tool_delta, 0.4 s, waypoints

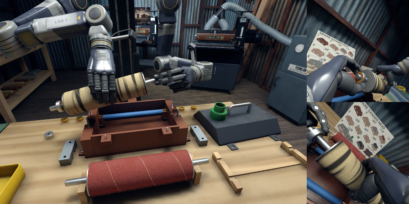R -140 226 463, -6 100 -1, 25 0 -97, 65, tips 15 8 124, 21 87 126, 4 88 125, -12 89 122, -28 85 109. L 16 190 493, -96 20 -20, -11 37 92, 29, tips 15 -23 125, 24 -68 126, 6 -67 126, -10 -40 66, -21 -39 60. Base. Camera 397, 0 48 88, 100 0 0

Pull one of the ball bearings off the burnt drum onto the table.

R500500496500500500485t502554483i499471496m501483497r500492500l501497500 L501500500500500500483t503468489i497517495m499514493r500500496l501500497 B500500500
